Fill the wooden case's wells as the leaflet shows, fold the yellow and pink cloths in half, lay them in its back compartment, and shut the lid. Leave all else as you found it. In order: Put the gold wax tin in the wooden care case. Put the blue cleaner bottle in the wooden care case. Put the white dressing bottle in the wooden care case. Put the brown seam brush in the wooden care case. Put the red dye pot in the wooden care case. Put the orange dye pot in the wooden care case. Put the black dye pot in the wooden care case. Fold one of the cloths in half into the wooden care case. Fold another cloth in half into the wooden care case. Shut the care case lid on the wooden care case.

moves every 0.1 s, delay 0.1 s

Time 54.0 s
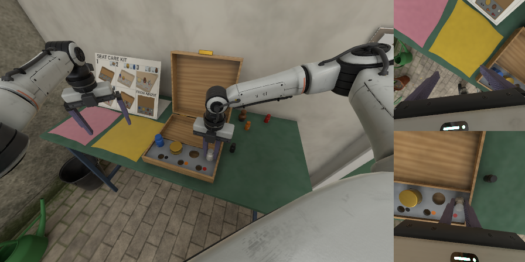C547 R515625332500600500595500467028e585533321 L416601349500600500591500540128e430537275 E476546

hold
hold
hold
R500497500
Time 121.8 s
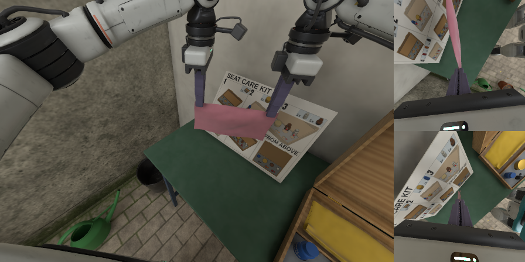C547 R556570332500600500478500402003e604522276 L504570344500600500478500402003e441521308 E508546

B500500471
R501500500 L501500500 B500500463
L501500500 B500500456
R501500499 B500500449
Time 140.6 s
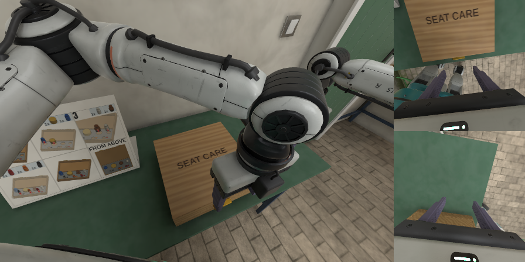C547 R577601334500600500537500407085e615537269 L524589278500600501593500537085e454517306 E508546

L502477494500500500500
L501490498
hold
hold
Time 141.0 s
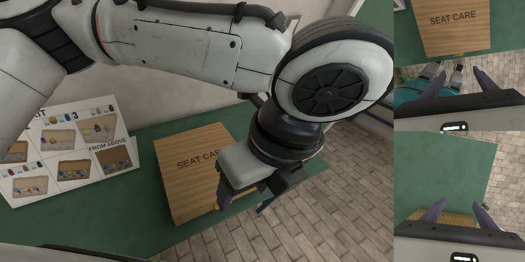C547 R577601334500600500537500407085e615537269 L525581276500600501593500537085e455512304 E508546

hold
hold
hold
hold
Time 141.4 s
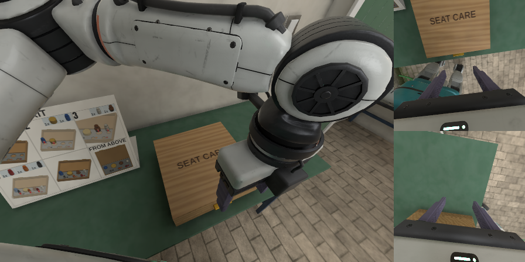C547 R577601334500600500537500407085e615537269 L525581276500600501593500537085e455512304 E508546

hold
hold
hold
hold
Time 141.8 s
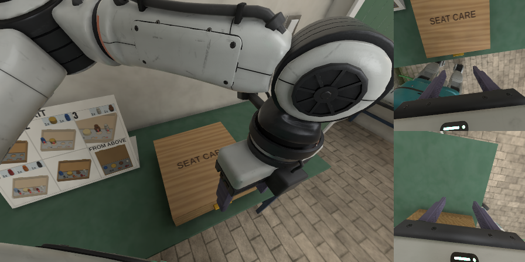C547 R577601334500600500537500407085e615537269 L525581276500600501593500537085e455512304 E508546

done
